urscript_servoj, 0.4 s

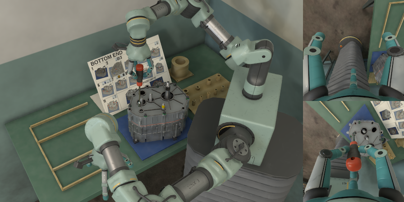R joints 126 17 -99 88 -95 114 -40, 464 -48 406, 0 0 -100, -33 -94 0, 27, tips 0 -20 146, 19 11 146, -19 11 146. L joints 117 67 -97 111 -120 128 -11, 409 369 312, 0 0 -100, 98 -19 0, 142, tips 0 82 146, 71 -41 147, -71 -41 147. Torso joints 351. Base. Camera 53 927 1295, 24 -67 -70, -94 -35 0
servoj([2.1909, 0.3038, -1.7328, 1.5332, -1.6494, 1.9945, -0.6936]) # right
rq_move(207) # right
set_thumb([0.000, -0.020, 0.146]) # right
set_index([0.019, 0.011, 0.146]) # right
set_middle([-0.019, 0.011, 0.146]) # right
servoj([2.0388, 1.1676, -1.6888, 1.9434, -2.0871, 2.2385, -0.1974]) # left
rq_move(0) # left
set_thumb([0.000, 0.082, 0.146]) # left
set_index([0.071, -0.041, 0.147]) # left
set_middle([-0.071, -0.041, 0.147]) # left
set_torso([0.351])
set_base([0.000, 0.000, 0.0000])

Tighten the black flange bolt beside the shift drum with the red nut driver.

servoj([2.1990, 0.3055, -1.7155, 1.6158, -1.6155, 1.9513, -1.6431]) # right
rq_move(234) # right
set_thumb([0.000, -0.010, 0.141]) # right
set_index([0.007, 0.004, 0.139]) # right
set_middle([-0.005, 0.005, 0.140]) # right
set_thumb([0.000, 0.082, 0.147]) # left
set_base([0.000, 0.000, 0.0003])
